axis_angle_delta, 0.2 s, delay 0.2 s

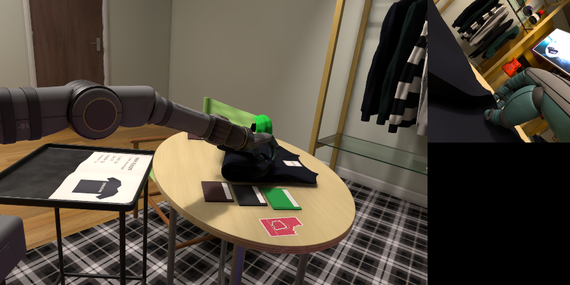R 538 -569 844, 25 -47 -85, 40 -74 53, 11, tips 13 27 105, 17 51 105, 4 48 106. Camera -277 -382 1145, 95 -3 -31, 0 -100 8

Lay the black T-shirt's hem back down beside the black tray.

position: 0.0 0.0 0.0; gripper: 0.0; thumb: -0.1 0.9 0.0; index: 0.0 -0.8 0.0; middle: 0.0 -0.9 0.0
